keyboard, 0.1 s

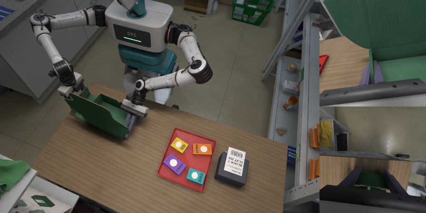R -446 964 664, -1 100 0, 44 0 90, 84. L -182 980 470, -35 60 -72, -90 1 45, 9. Base. Camera 1004, -1 84 54, 100 1 0

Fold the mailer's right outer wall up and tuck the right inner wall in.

R> d3 r8 s1 k2 q2 j1 x1 L> x2
